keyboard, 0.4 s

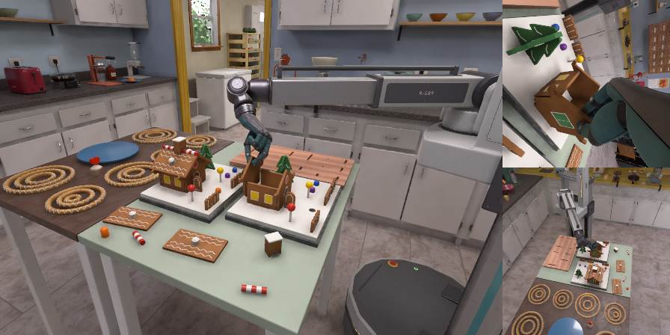R 10 332 782, -27 84 -48, 91 6 -42, 3, tips 15 38 122, 23 56 122, 6 55 123, -8 28 64, -17 32 57. Base. Camera 452, 1 41 91, 100 -1 0

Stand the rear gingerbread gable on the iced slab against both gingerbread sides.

> d2 f7 s7 x3
